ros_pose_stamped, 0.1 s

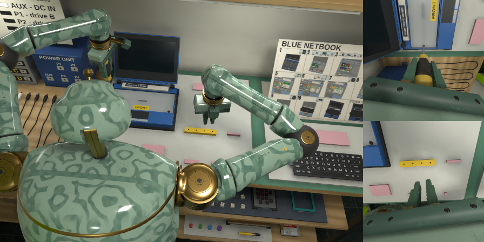R 412 -272 972, 5 1 -100, 17 -99 0, 13. L 558 104 1021, 0 1 -100, -97 24 0, 29. Base. Camera -251 -205 1842, 60 2 -80, 8 -100 3
right_pose: {position: {x: 0.4116, y: -0.2718, z: 0.9724}, orientation: {x: -0.996, y: -0.084, z: -0.027, w: 0.002}}
right_gripper: {position: 0.0128}
left_pose: {position: {x: 0.5579, y: 0.1036, z: 1.0209}, orientation: {x: -0.617, y: 0.787, z: 0.002, w: 0.005}}
left_gripper: {position: 0.0288}
base: {forward: 0.0000, left: 0.0000, turn_left: 0.000}

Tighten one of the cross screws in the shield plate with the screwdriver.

right_pose: {position: {x: 0.4114, y: -0.2716, z: 0.9726}, orientation: {x: -0.996, y: -0.084, z: -0.027, w: 0.002}}
left_pose: {position: {x: 0.5561, y: 0.1043, z: 1.0218}, orientation: {x: -0.778, y: 0.628, z: 0.000, w: 0.003}}
left_gripper: {position: 0.0003}
